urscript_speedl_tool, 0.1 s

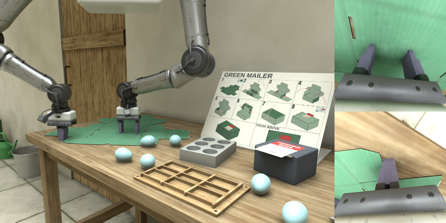R -412 279 960, 0 100 0, -100 0 9, 0. L -164 276 1053, 0 100 0, -100 0 9, 58. Base. Camera 291, 0 18 98, 100 0 0

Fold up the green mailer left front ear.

speedl(in_tool([0.004, -0.006, -0.049, 0.00, 0.00, 0.00]), a=5) # right
rq_move(255) # right
speedl(in_tool([0.000, 0.000, 0.000, 0.00, 0.00, 0.00]), a=5) # left
rq_move(99) # left
set_base([0.000, 0.000, 0.00])
